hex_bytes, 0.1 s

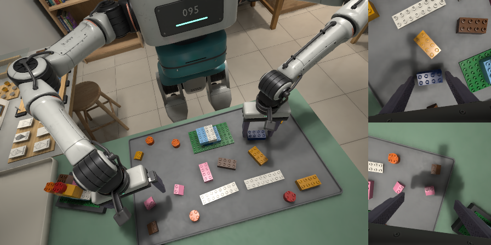R -221 589 115, -1 100 0, -94 0 -33, 128. L 174 658 340, 0 100 0, -100 0 5, 79. Base. Camera 1470, -13 84 52, 99 15 0

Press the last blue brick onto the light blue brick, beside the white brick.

800800800800800800000801800813800800800614800800800
